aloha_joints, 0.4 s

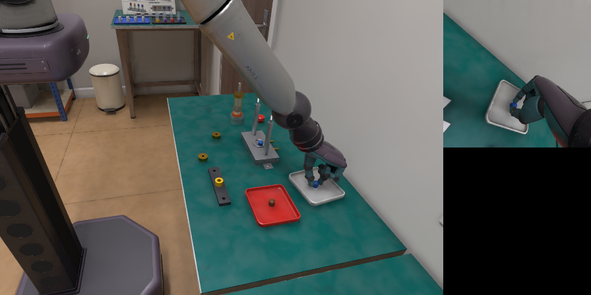R joints 38 80 22 64 -26 4 -16, 676 -245 23, 0 -9 -100, 100 0 0, 2, tips 15 33 124, 16 57 125, 7 44 69, -10 40 61, -21 39 55. Torso joints 820. Base. Camera 306 -677 485, 21 78 -59, 97 -23 5
[0.662, 1.400, 0.380, 1.124, -0.461, 0.068, -0.281, 0.02, 0.015, 0.033, 0.124, 0.016, 0.057, 0.125, 0.007, 0.044, 0.069, -0.010, 0.040, 0.061, -0.021, 0.039, 0.055, 0.820, 0.000, 0.000, 0.000]

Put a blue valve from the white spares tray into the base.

[0.666, 1.361, 0.381, 1.153, -0.456, 0.078, -0.276, 0.00, 0.015, 0.040, 0.122, 0.017, 0.050, 0.123, 0.007, 0.044, 0.065, -0.010, 0.041, 0.057, -0.021, 0.041, 0.053, 0.820, 0.000, 0.000, 0.000]
